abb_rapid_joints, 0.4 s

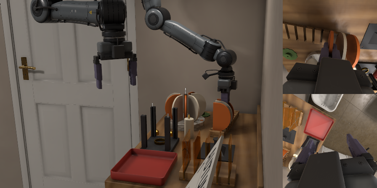R joints -39 -8 13 131 50 -92 -13, 160 -350 1120, 0 0 -100, -78 -62 0, 94. L joints 10 1 -11 57 -6 -67 8, 441 183 919, 0 0 -100, -14 -99 0, 12. Torso joints 786. Base. Camera 542 -1247 1310, -31 92 -23, 95 31 -3
T_ROB_R: MoveAbsJ [-39.1,-7.8,12.6,131.4,49.6,-92.4,-12.7], vmax, fine, tool0;
T_ROB_R: g_MoveTo 94.0;
T_ROB_L: MoveAbsJ [9.8,0.5,-10.9,57.1,-6.0,-66.6,8.3], vmax, fine, tool0;
T_ROB_L: g_MoveTo 12.0;
Set_torso [785.7];
Set_base [0.0,0.0,0.0];

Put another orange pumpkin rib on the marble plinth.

T_ROB_L: MoveAbsJ [6.9,0.8,-10.1,66.1,-6.9,-72.8,8.6], vmax, fine, tool0;
T_ROB_L: g_MoveTo 0.0;
